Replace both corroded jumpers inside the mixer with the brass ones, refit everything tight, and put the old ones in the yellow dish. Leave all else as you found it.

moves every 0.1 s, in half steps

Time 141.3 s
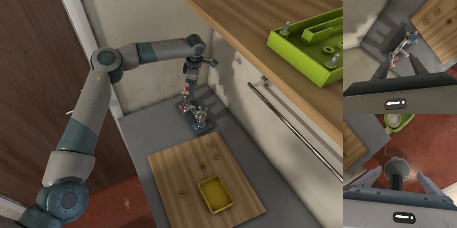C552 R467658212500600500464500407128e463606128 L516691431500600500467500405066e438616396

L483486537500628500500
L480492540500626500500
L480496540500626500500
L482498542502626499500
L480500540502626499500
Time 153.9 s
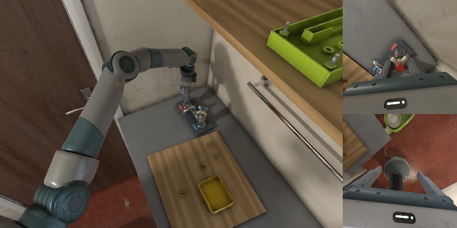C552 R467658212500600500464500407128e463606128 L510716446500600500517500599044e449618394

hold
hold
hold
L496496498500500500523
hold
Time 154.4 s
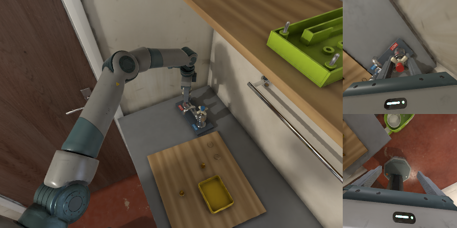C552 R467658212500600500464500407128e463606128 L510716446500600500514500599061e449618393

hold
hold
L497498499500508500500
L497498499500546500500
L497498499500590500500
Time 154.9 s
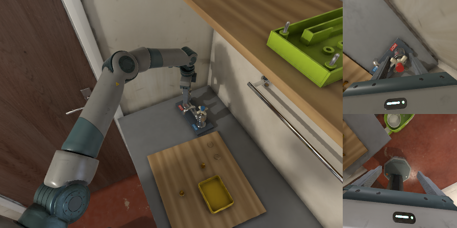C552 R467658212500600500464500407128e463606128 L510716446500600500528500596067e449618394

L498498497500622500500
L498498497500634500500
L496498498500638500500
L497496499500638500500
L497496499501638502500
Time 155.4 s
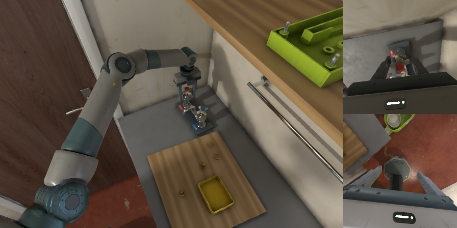C552 R467658212500600500464500407128e463606128 L510716446500600500596500529067e446621395

L497496499501638502500
L497498499500640500500
L497498499500640500500
L496498498500640500500
L496498498500638500500
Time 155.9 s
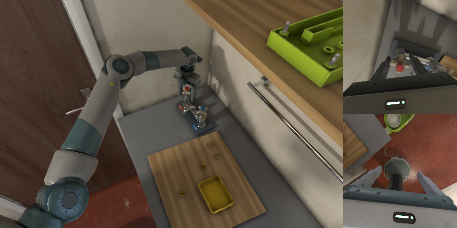C552 R467658212500600500464500407128e463606128 L510716446500600500574500433067e444624396

L496498498500638500500
L499496498500638500500
L499496498501640502500
L499498498501640502500
L497498499500640500500
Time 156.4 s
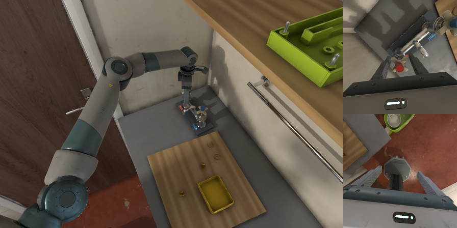C552 R467658212500600500464500407128e463606128 L510716446500600500480500402067e443627397

L496498498500638500500
L497496499500638500500
L497496499502640499500
L497498499500640500500
L496498498500634500500
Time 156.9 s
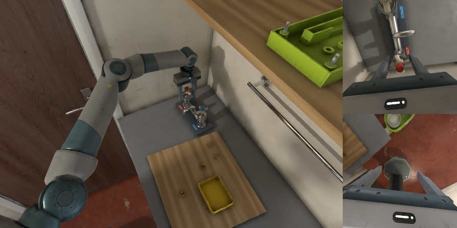C552 R467658212500600500464500407128e463606128 L510716446500600500406500467067e442629397

L496498498500612500500
L497496499500582500500
L497496499500548500500
hold
hold
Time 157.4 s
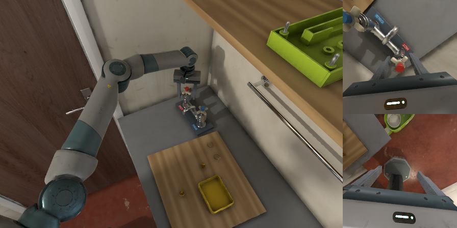C552 R467658212500600500464500407128e463606128 L510716446500600500401500514067e442630398

L497498499500500500460
L497498499500500500460
L497496499500500500460
L497496499500500500490
L497496499500492500490
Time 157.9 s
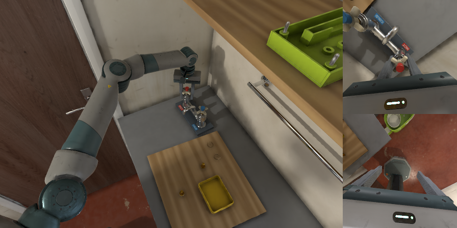C552 R467658212500600500464500407128e463606128 L510716446500600500401500514044e442630398

L497496499502454499490
L497496499502410499500
L497496499502378499500
L497496499502366499500
L497496499502362499500
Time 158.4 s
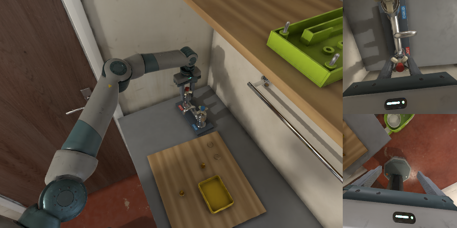C552 R467658212500600500464500407128e463606128 L510716446500600500416500445044e442629397

L497496499502360499500e511486495
L497496499502360499500
L497496499502360499500
L497496499502360499500
L497496499502360499500
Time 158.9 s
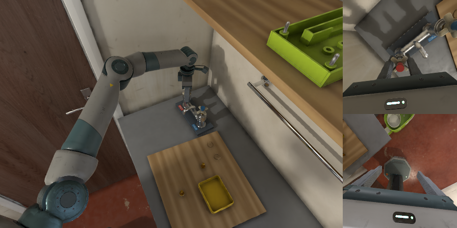C552 R467658212500600500464500407128e463606128 L510716446500600500505500400044e444626397

L497496499502362499500
L496496498502362499500
L496496498502360499500
L496496498500360500500
L496496498500360500500
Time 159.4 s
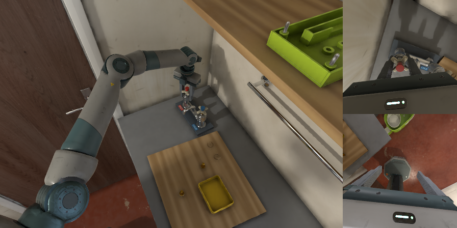C552 R467658212500600500464500407128e463606128 L510716446500600500588500453044e444623396

L496496498500362500500
L496496498500360500500
L496496498500360500500
L496496498500360500500
L496496498500362500500
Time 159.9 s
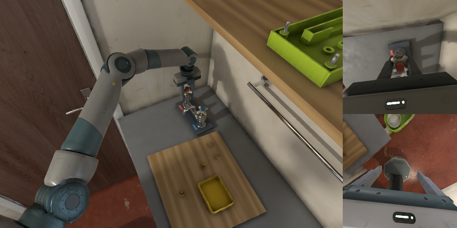C552 R467658212500600500464500407128e463606128 L510716446500600500586500552044e446621395

L496496498500362500500e522490493
L496496498500364500500
L496496498500388500500
L496496498500418500500
L497496499500452500500
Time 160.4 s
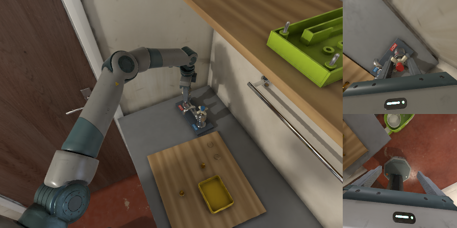C552 R467658212500600500464500407128e463606128 L510716446500600500520500598044e449618394

hold
hold
hold
hold
L496496498500500500523
hold
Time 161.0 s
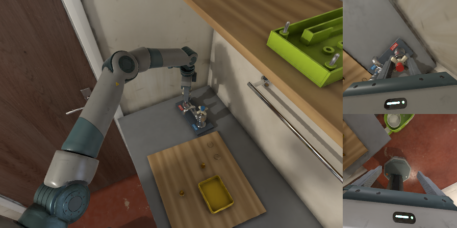C552 R467658212500600500464500407128e463606128 L510716446500600500514500599045e449618394

hold
hold
L499498498500508500500
L499498498500546500500
L499498498500590500500
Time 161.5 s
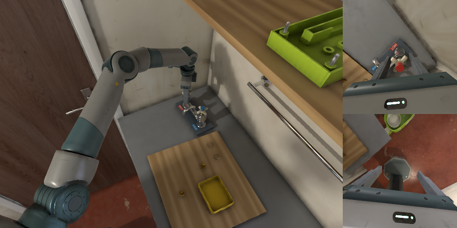C552 R467658212500600500464500407128e463606128 L510716446500600500521500598067e449618394

L497498499500622500500
L496498498500634500500
L497496499500638500500
L496496498500638500500
L497496499500638500500
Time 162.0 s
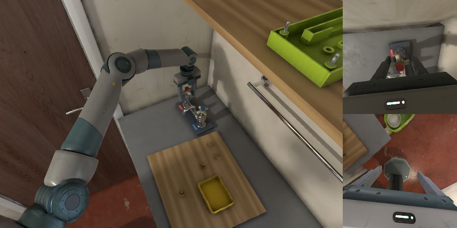C552 R467658212500600500464500407128e463606128 L510716446500600500592500539067e446621395

L497498499500638500500
L497498499500640500500
L496498498501640502500
L496498498501640502500
L498498497500638500500
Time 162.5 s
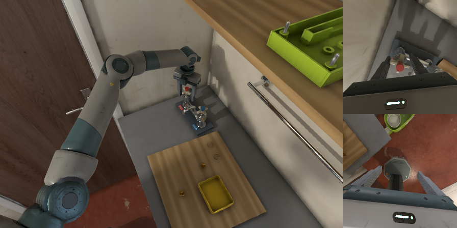C552 R467658212500600500464500407128e463606128 L510716446500600500580500441067e444624396

L497496499500638500500
L497496499500638500500
L497498499500640500500
L499498498500640500500
L497498499500640500500
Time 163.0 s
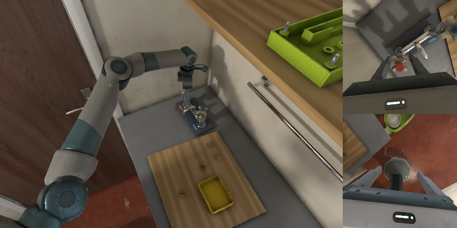C552 R467658212500600500464500407128e463606128 L510716446500600500490500400067e443627397

L499496498500640500500
L497496499502638499500
L496498498502638499500
L496498498502638499500
L497498499500636500500
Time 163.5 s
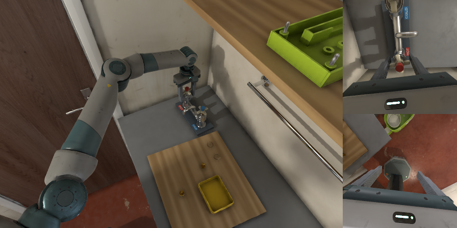C552 R467658212500600500464500407128e463606128 L510716446500600500410500457067e441629398

L499496498500612500500
L499496498500582500500
L497496499500548500500
hold
hold
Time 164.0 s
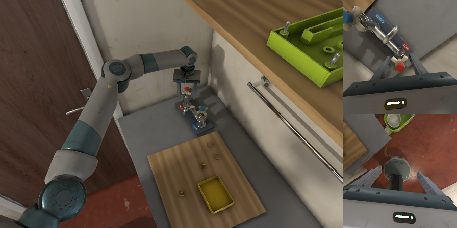C552 R467658212500600500464500407128e463606128 L510716446500600500401500514067e441630398

L496498498502500499460
L496498498502500499460
L497498499500500500460
L497496499500500500490
L497496499500492500490
